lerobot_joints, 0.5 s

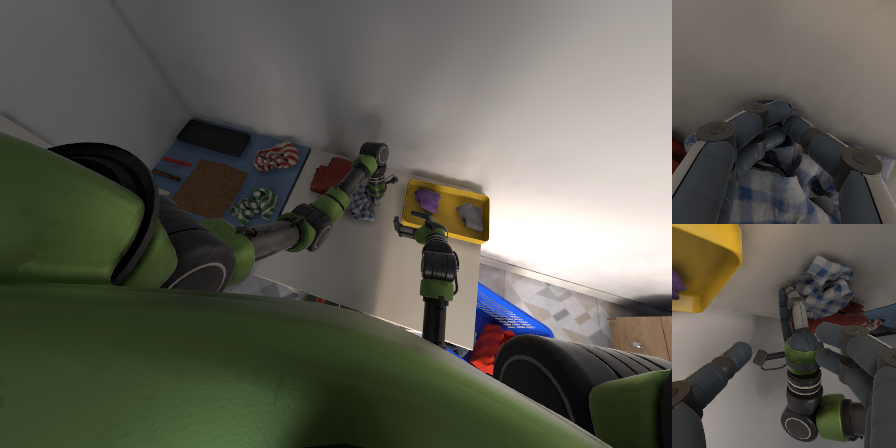R joints -8 -27 127 -14 -37 -99, 467 -113 912, 58 58 -58, -71 71 0, 51, tips 0 -35 146, 12 33 146, -12 33 146. L joints -18 28 62 28 -107 53, 582 17 789, 16 1 -99, -83 -54 -14, 0, tips 0 8 147, 12 -4 148, -12 -5 148. Torso joints 629. Base. Camera 87 17 1610, 37 12 -92, 31 -95 0
{"right_j1.pos": -8.3, "right_j2.pos": -26.8, "right_j3.pos": 126.6, "right_j4.pos": -13.8, "right_j5.pos": -37.0, "right_j6.pos": -99.3, "right_grip.pos": 40, "right_thumb_x.pos": 0.0, "right_thumb_y.pos": -34.6, "right_thumb_z.pos": 145.7, "right_index_x.pos": 11.5, "right_index_y.pos": 33.0, "right_index_z.pos": 146.3, "right_middle_x.pos": -11.5, "right_middle_y.pos": 33.1, "right_middle_z.pos": 146.5, "left_j1.pos": -17.6, "left_j2.pos": 27.8, "left_j3.pos": 62.4, "left_j4.pos": 28.1, "left_j5.pos": -106.9, "left_j6.pos": 52.9, "left_grip.pos": 0, "left_thumb_x.pos": 0.0, "left_thumb_y.pos": 8.2, "left_thumb_z.pos": 146.6, "left_index_x.pos": 11.5, "left_index_y.pos": -4.5, "left_index_z.pos": 148.4, "left_middle_x.pos": -11.5, "left_middle_y.pos": -5.3, "left_middle_z.pos": 148.2, "t1.pos": 628.9, "forward.pos": 0.0, "left.pos": 0.0, "turn_left.pos": 0.0}

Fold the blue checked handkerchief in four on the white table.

{"right_j1.pos": -8.3, "right_j2.pos": -26.8, "right_j3.pos": 126.7, "right_j4.pos": -13.8, "right_j5.pos": -37.0, "right_j6.pos": -99.2, "right_grip.pos": 40, "right_thumb_x.pos": 0.0, "right_thumb_y.pos": -35.1, "right_thumb_z.pos": 146.0, "right_index_x.pos": 11.5, "right_index_y.pos": 33.6, "right_index_z.pos": 146.4, "right_middle_x.pos": -11.5, "right_middle_y.pos": 33.2, "right_middle_z.pos": 146.4, "left_j1.pos": -17.5, "left_j2.pos": 27.7, "left_j3.pos": 62.5, "left_j4.pos": 28.2, "left_j5.pos": -106.8, "left_j6.pos": 52.8, "left_grip.pos": 0, "left_thumb_x.pos": 0.0, "left_thumb_y.pos": -24.0, "left_thumb_z.pos": 125.3, "left_index_x.pos": 11.5, "left_index_y.pos": 23.9, "left_index_z.pos": 131.4, "left_middle_x.pos": -11.5, "left_middle_y.pos": 20.8, "left_middle_z.pos": 132.0, "t1.pos": 628.8, "forward.pos": 0.0, "left.pos": 0.0, "turn_left.pos": 0.0}
